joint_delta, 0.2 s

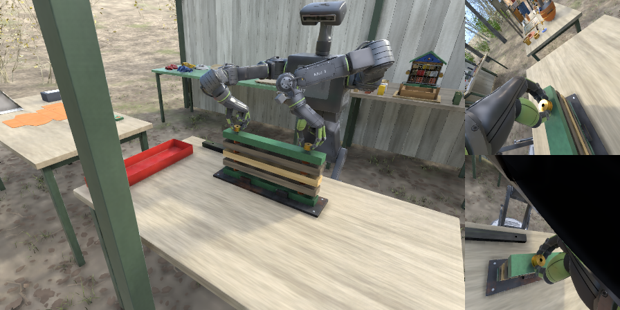R joints 89 21 -80 51 119 -112 -107, 511 -141 1022, -2 0 -100, -83 55 2, 19, tips 15 30 123, 24 64 125, 7 62 125, -10 42 56, -22 41 51. L joints 113 14 -120 81 101 -105 154, 507 158 1022, 1 0 -100, 12 -99 0, 19, tips 15 -30 124, 24 -64 125, 6 -65 125, -10 -43 56, -22 -42 51. Torso joints 427. Base. Camera 1325 435 1399, -72 -53 -45, -59 81 0

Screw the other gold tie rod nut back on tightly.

R496499499496497502495485t502516495i498490497m500492496r500500500l500500500 L495499499498498503501485t501484495i498507498m500509496r500500500l500500500 B500500500
